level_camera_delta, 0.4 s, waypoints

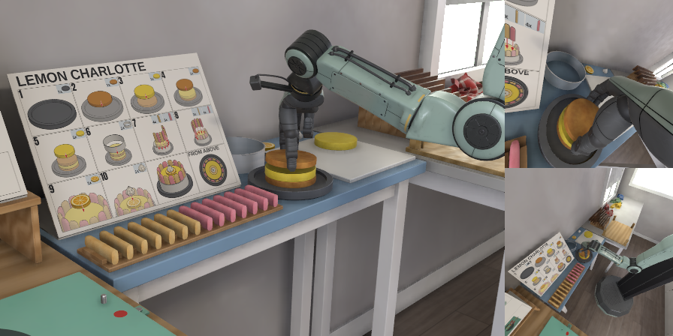R 89 415 1332, 0 100 0, 1 0 100, 93, tips 19 -1 150, 30 112 151, 8 111 150, -14 52 68. Base. Camera 486, 1 32 95, 100 -2 0

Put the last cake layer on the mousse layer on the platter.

R499506501500500500485t500506501i500498500m500495500r500500500 B500500500
